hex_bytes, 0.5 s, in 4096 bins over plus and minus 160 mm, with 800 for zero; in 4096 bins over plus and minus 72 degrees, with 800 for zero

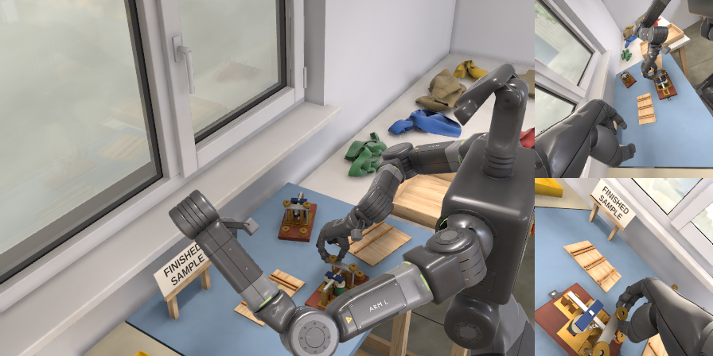R 142 1070 1235, 0 100 0, -91 0 41, 14, tips 6 32 123, 25 60 125, 6 62 125, -10 43 56, -22 42 51. L -115 823 955, 0 100 1, -25 1 -97, 17, tips 15 -24 124, 15 -69 126, 7 -43 74, -10 -40 66, -21 -40 59. Base. Camera 1167, -2 54 84, 100 4 0

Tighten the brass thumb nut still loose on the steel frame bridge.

7FF7FC8017FC80886EFF47A1752868810842828807853830800800800800800800800800800800800800D2C8008008008008008008008008008008008008008008008017FE7FF
